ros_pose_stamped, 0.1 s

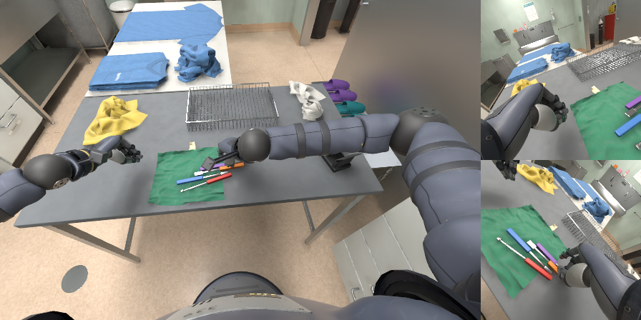R 482 -8 907, -2 2 -100, 93 38 -1, 0, tips 17 58 118, 21 95 127, 4 46 123, -13 72 122, -27 73 109. L 520 272 938, 19 -37 -91, -98 0 -20, 0, tips 14 -43 123, 22 -52 126, 4 -50 125, -13 -51 122, -27 -53 109. Base. Head -6 54. Camera 123 -7 1438, 58 -6 -81, -10 -99 0
right_pose: {position: {x: 0.4822, y: -0.0080, z: 0.9071}, orientation: {x: -0.558, y: -0.830, z: -0.002, w: 0.016}}
right_gripper: {position: 0.0000}
right_thumb: {thumb_x: 0.0170, thumb_y: 0.0576, thumb_z: 0.1181}
right_index: {index_x: 0.0207, index_y: 0.0949, index_z: 0.1273}
right_middle: {middle_x: 0.0039, middle_y: 0.0464, middle_z: 0.1227}
right_ring: {ring_x: -0.0129, ring_y: 0.0716, ring_z: 0.1221}
right_little: {little_x: -0.0274, little_y: 0.0733, little_z: 0.1090}
left_pose: {position: {x: 0.5198, y: 0.2715, z: 0.9381}, orientation: {x: 0.676, y: -0.705, z: 0.204, w: 0.062}}
left_gripper: {position: 0.0000}
left_thumb: {thumb_x: 0.0143, thumb_y: -0.0433, thumb_z: 0.1230}
left_index: {index_x: 0.0221, index_y: -0.0519, index_z: 0.1257}
left_middle: {middle_x: 0.0037, middle_y: -0.0496, middle_z: 0.1248}
left_ring: {ring_x: -0.0125, ring_y: -0.0506, ring_z: 0.1216}
left_little: {little_x: -0.0274, little_y: -0.0526, little_z: 0.1092}
base: {forward: 0.0000, left: 0.0000, turn_left: 0.000}
head: {pan: -0.102, tilt: 0.948}

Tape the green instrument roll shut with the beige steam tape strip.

right_pose: {position: {x: 0.4829, y: -0.0051, z: 0.9080}, orientation: {x: -0.609, y: -0.793, z: 0.001, w: 0.009}}
right_gripper: {position: 0.0152}
right_thumb: {thumb_x: 0.0154, thumb_y: 0.0431, thumb_z: 0.1244}
right_index: {index_x: 0.0206, index_y: 0.0979, index_z: 0.1252}
right_middle: {middle_x: 0.0039, middle_y: 0.0499, middle_z: 0.1248}
right_ring: {ring_x: -0.0129, ring_y: 0.0656, ring_z: 0.1211}
right_little: {little_x: -0.0275, little_y: 0.0682, little_z: 0.1091}
left_pose: {position: {x: 0.5198, y: 0.2714, z: 0.9380}, orientation: {x: 0.676, y: -0.705, z: 0.204, w: 0.063}}
left_thumb: {thumb_x: 0.0151, thumb_y: -0.0449, thumb_z: 0.1226}
left_index: {index_x: 0.0219, index_y: -0.0498, index_z: 0.1248}
left_middle: {middle_x: 0.0038, middle_y: -0.0494, middle_z: 0.1253}
left_ring: {ring_x: -0.0125, ring_y: -0.0507, ring_z: 0.1216}
left_little: {little_x: -0.0274, little_y: -0.0527, little_z: 0.1092}
head: {pan: -0.105, tilt: 0.947}
